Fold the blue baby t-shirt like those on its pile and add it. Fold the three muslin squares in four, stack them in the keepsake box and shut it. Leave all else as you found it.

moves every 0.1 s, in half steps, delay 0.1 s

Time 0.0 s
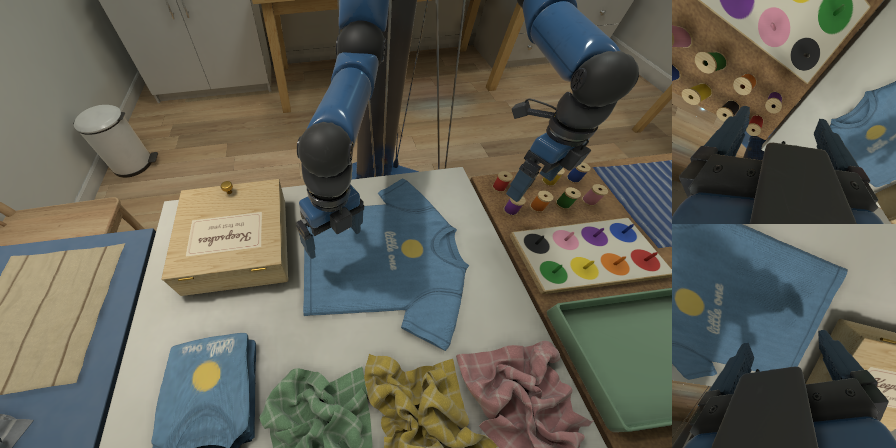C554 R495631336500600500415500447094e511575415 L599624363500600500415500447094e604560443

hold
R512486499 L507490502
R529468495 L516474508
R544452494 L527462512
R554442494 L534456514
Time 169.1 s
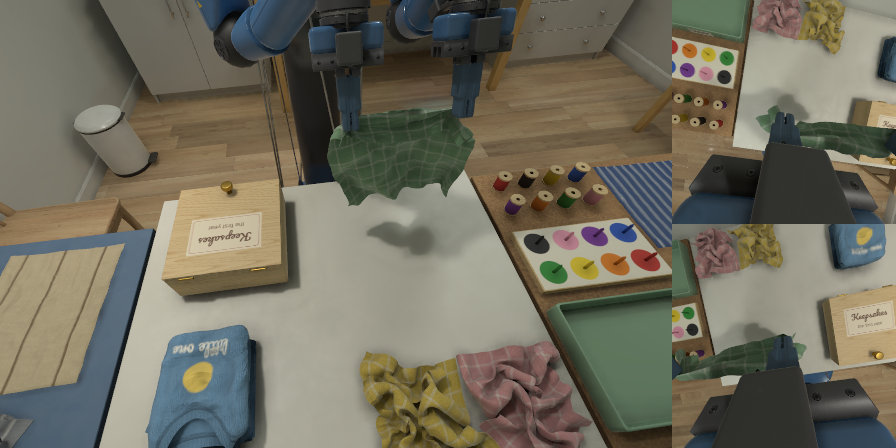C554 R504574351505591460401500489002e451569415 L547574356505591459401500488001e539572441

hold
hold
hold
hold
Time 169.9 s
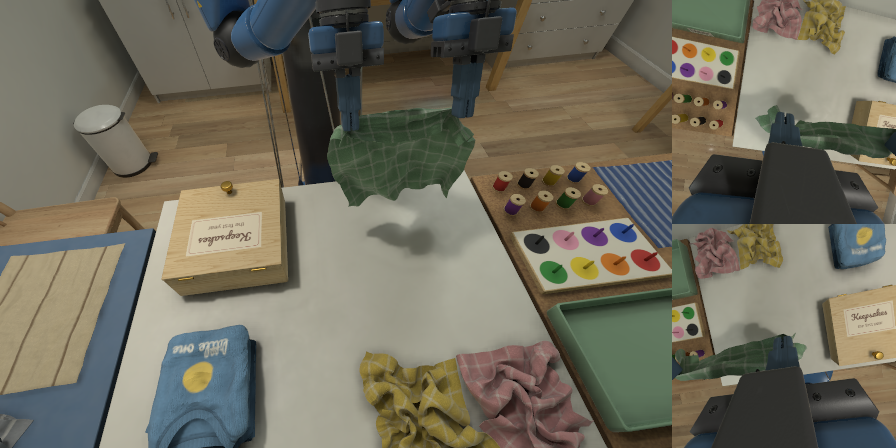C554 R504574351505591460401500489002e451569415 L547574356505591459401500488001e539572441

hold
R498502494 L501502494
R494502469498500501500 L497502470
R489502440 L492502440499500498500
R486502415 L487502414
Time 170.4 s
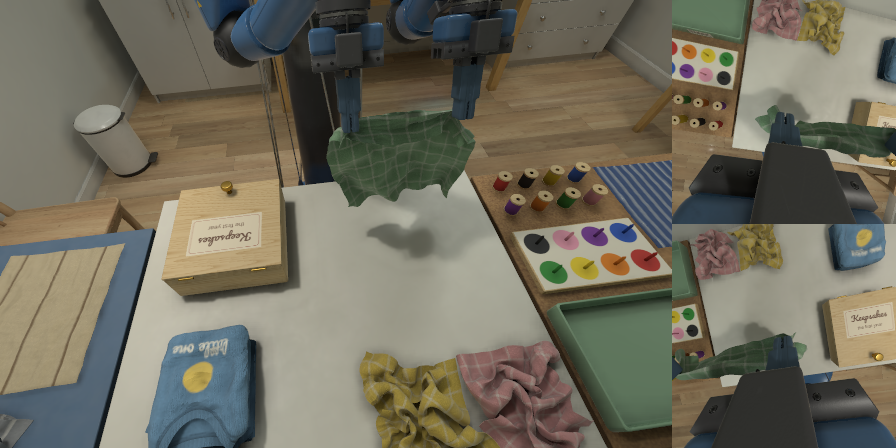C554 R504574349505591459401500489002e452568414 L547574354505591459401500488001e539572439

R483502399498500501500 L486502400
R482502391497500500500 L483502392498500501500
R481502389 L483500392497500500500
R483500395497498500500 L484500397
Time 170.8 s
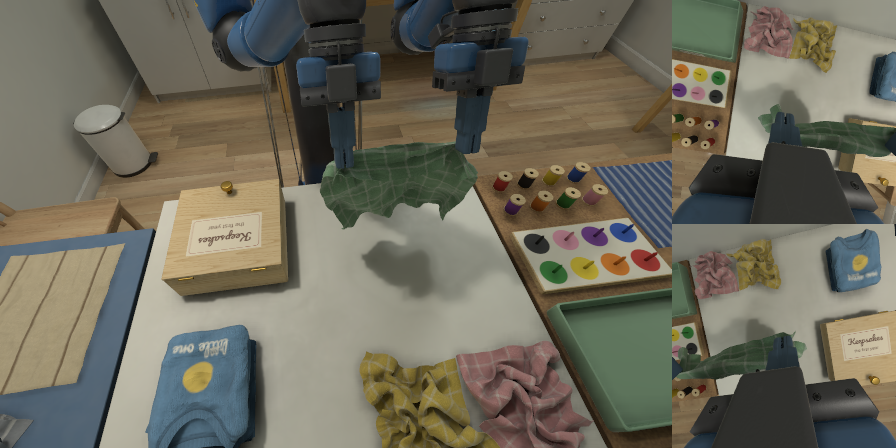C554 R501575329505591458401500489002e455565404 L544575334505591458401500488001e539570422

R485500401 L486500400497500500500
R488500411497500500500 L489500410
R489502423 L491502426497500500500
R493506442496500501500 L496506445
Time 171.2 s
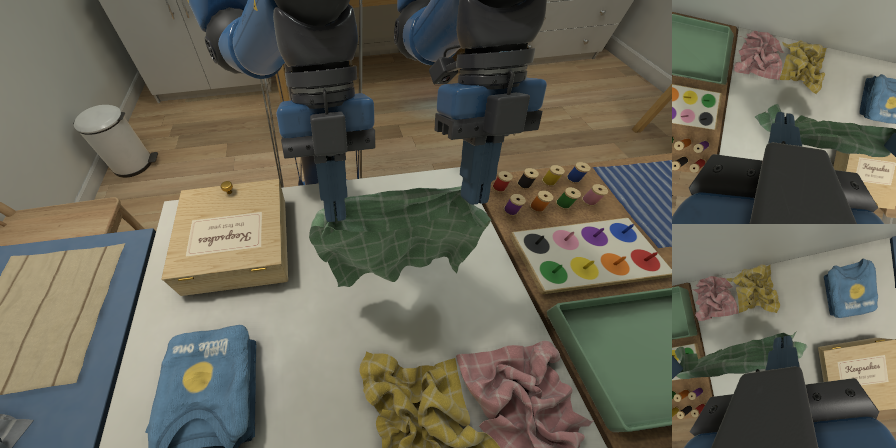C554 R498575308505590457401500488002e457559392 L541575313505590457401500488001e538564406

R498510461 L499510463496500498500
R499522476496500501500 L502522473494500499500
R499534483494500499500 L503534480494500499500
R499540488 L501540489494500499500
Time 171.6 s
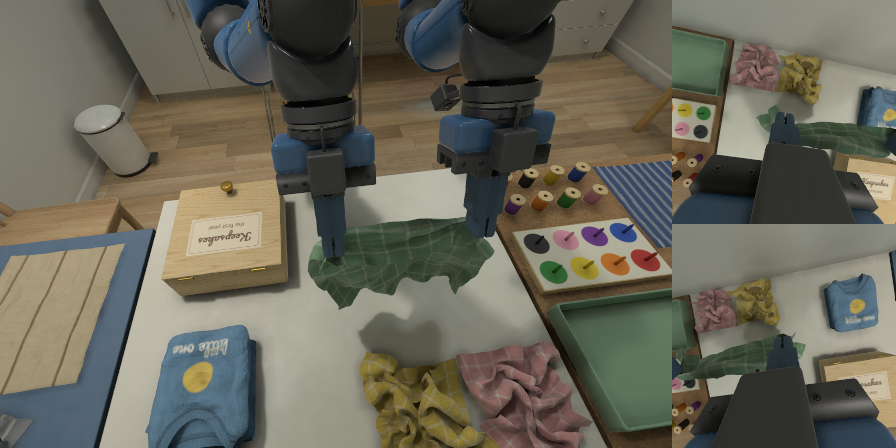C554 R497577298505589456401500488002e457557388 L541577304506589456401500488001e538561401

R498538494496500498500 L500538497
R496534505494500499500 L499534508494500499500
R496528518494500499500 L499526518494500499500
R495522529494500499500 L497522530494500499500
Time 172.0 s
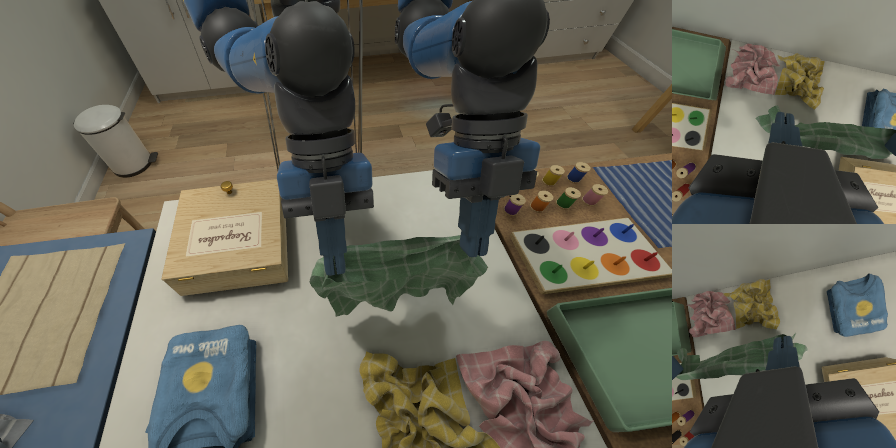C554 R497586297506588452401500488002e455559391 L541586302506588452401500488001e538563405

R492520536493500500500 L495520536494500499500
R495522539 L496522541494500499500
R496524541496500501500 L498524540494500499500
R493530540494500499500 L496530541494502499500
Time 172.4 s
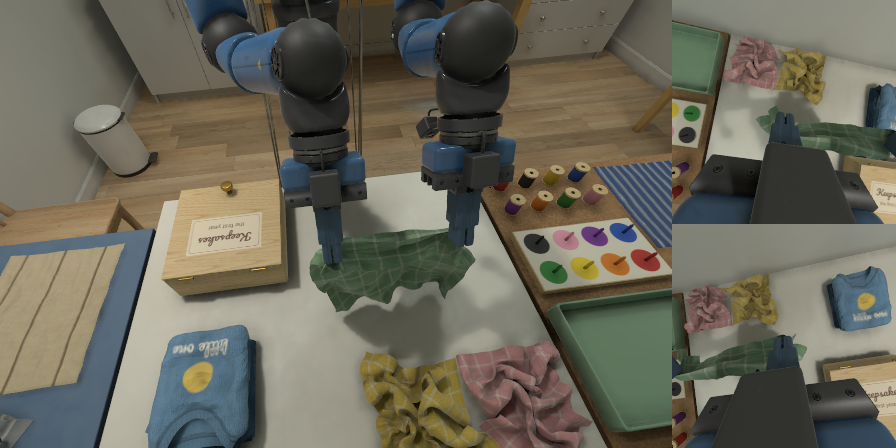C554 R497590305506585448401500488002e452564399 L540590310506585448401500487001e538567415

R493534540494500499500 L496532541493502498500
R493538543494500499500 L496538544493500498500
R492542546493500500500 L495542546494500499500
R493546550493500500500 L493546550494500499500
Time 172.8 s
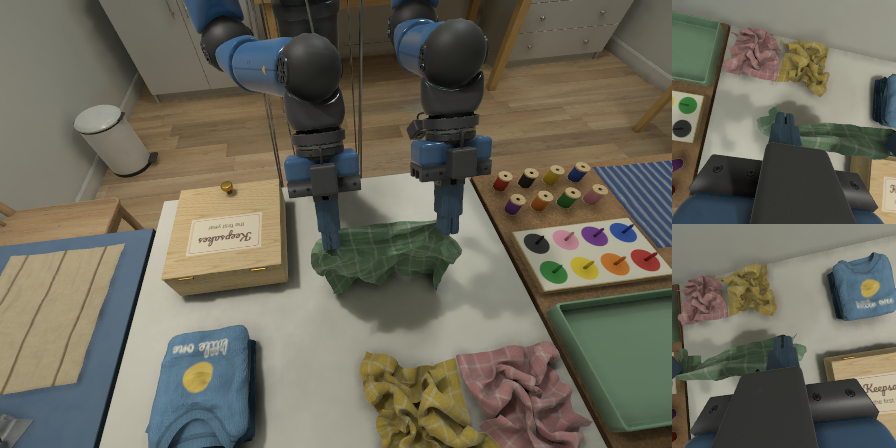C554 R495597314507583445401500488002e447568410 L539597319507583444401500488001e538571428

R493550553494500499500 L494548552494500499500
R493552553494500499500 L496550554494500499500
R493552553494500499500 L494552555494500499500
R491554554496500501500 L493554556493500498500
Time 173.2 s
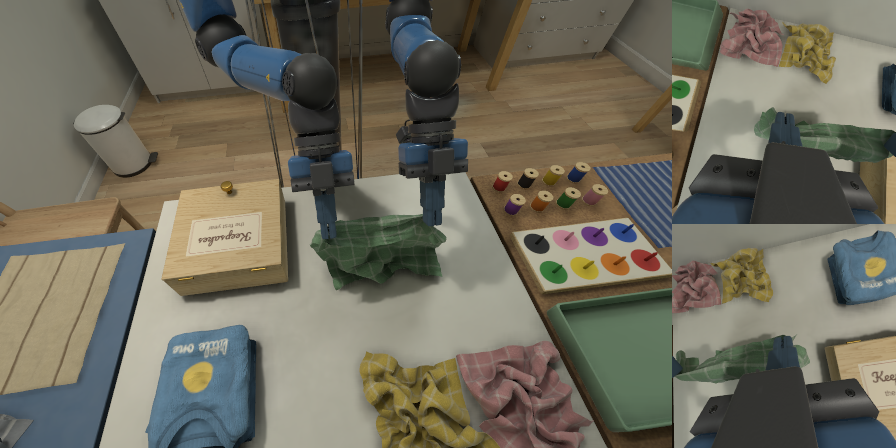C554 R494608325507580441401500488002e440571421 L537608330507580441401499488001e538572444

R493554556496500501500 L494554555
R493554556494500499500 L495554556494500499500
R493552553494500499500 L494552555494500499500
R493550550494500499500 L494550552494500499500
